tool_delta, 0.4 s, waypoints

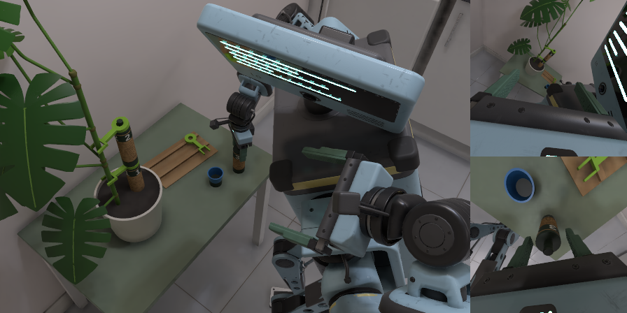R 34 1121 954, 0 100 0, -31 0 95, 66. L 96 502 352, -67 47 58, 41 -41 81, 110. Base. Camera 1226, 1 77 64, 100 -2 0

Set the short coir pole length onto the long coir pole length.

R500500524 L500500500
